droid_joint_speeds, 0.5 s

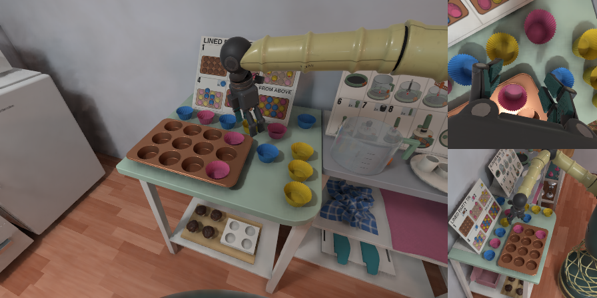R joints 116 22 75 102 102 91 -49, 706 20 881, 15 -21 -97, -82 -57 0, 80. Torso joints 408. Head 9 41. Camera 133 14 1264, 74 12 -66, 16 -99 0

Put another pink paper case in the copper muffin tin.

[-0.01, 0.23, -0.07, -0.07, -0.09, -0.01, -0.30, 0.29, 0.000, 0.00, 0.00]
